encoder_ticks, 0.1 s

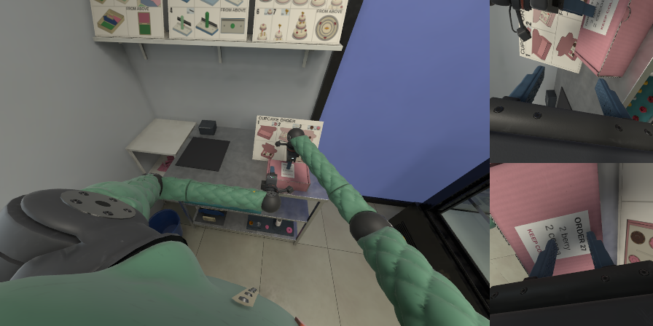R joints 52 -1 -58 61 41 -94 -61, 865 163 107, 0 0 -100, 94 34 0, 47. L joints 29 43 -69 122 -29 -90 0, 677 201 172, 88 32 -34, -32 -12 -94, 80. Torso joints 930. Base. Head 30 46. Camera 135 48 840, 60 34 -72, 50 -87 0
2638,2037,1391,2746,2514,977,1351,47,2383,2542,1262,3431,1724,1026,2048,80,930,0,0,2048,2386,2568

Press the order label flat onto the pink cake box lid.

2633,2034,1390,2732,2514,991,1344,47,2377,2562,1265,3455,1728,1015,2046,80,930,0,0,2048,2385,2569
